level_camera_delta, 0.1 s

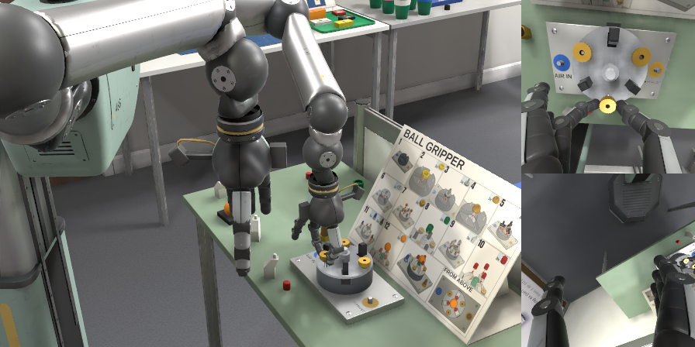R -42 502 792, 0 100 0, 5 0 100, 126, tips 0 -75 145, 23 74 147, 0 74 147, -23 74 147. L 97 802 1171, 2 100 0, 43 0 -90, 21, tips 0 19 145, 23 -88 140, 0 -19 146, -23 -88 140. Base. Camera 897, -2 46 89, 100 4 0

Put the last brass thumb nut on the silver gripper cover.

R500500500500500500500i500500500 L500503499500500500485t500495499i500500500m500506498r500500500 B500500500
